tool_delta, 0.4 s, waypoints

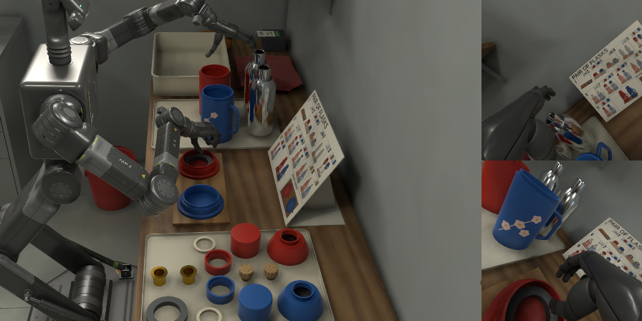R -73 1085 1655, 21 97 16, 78 -26 56, 37, tips 15 21 124, 24 73 126, 6 72 126, -10 41 64, -22 40 57. L 0 812 1822, 17 99 0, -99 17 -1, 96, tips 15 33 109, 21 -127 110, 3 -128 111, -13 -128 107, -30 -122 87. Base. Camera 1181, 2 57 82, 100 -4 0

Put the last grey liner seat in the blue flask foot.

R371397467508501490501t500500500i500499500m500500500r500499502l501500502 L501500500500500500500t500500501i500500499m500500501r500500500l500499499 B500500500
